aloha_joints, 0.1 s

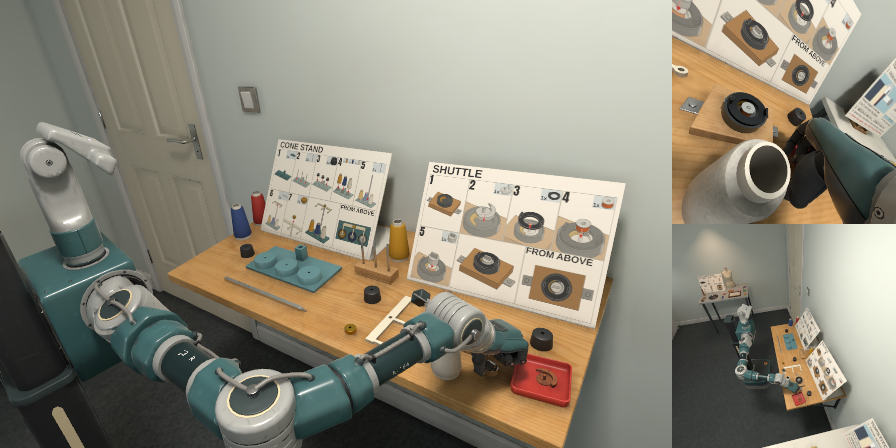R joints 111 88 -112 78 89 -47 1, 531 -589 16, 10 -3 -99, 98 -18 10, 7, tips 17 31 106, 18 63 108, 6 43 74, -10 40 66, -21 40 59. Torso joints 519. Base. Camera -57 -882 664, 57 68 -46, 73 -68 -10
[1.939, 1.529, -1.947, 1.368, 1.559, -0.817, 0.023, 0.08, 0.017, 0.031, 0.106, 0.018, 0.063, 0.108, 0.006, 0.043, 0.074, -0.010, 0.040, 0.066, -0.021, 0.040, 0.059, 0.519, 0.000, 0.000, 0.000]

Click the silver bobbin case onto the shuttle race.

[1.928, 1.530, -1.951, 1.367, 1.569, -0.803, 0.013, 0.07, 0.017, 0.031, 0.106, 0.018, 0.061, 0.108, 0.006, 0.043, 0.074, -0.010, 0.040, 0.066, -0.022, 0.040, 0.059, 0.519, 0.000, 0.000, 0.000]
